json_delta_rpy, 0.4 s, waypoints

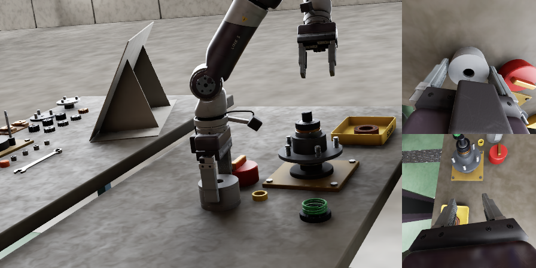R 387 -77 190, -4 64 -77, 100 5 0, 60. L 543 315 37, 1 0 -100, 0 -100 0, 94. Base. Camera 115 1550 520, 33 -90 -27, -94 -31 -12

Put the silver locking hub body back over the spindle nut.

{"right": {"position": {"x": 0.3, "y": 0.1, "z": -0.1}}, "left": {"position": {"x": 0.2, "y": -0.3, "z": 5.1}, "grip": 0.76}, "base": {"forward": 0.1, "left": 0.0, "turn_left": 0.0}}
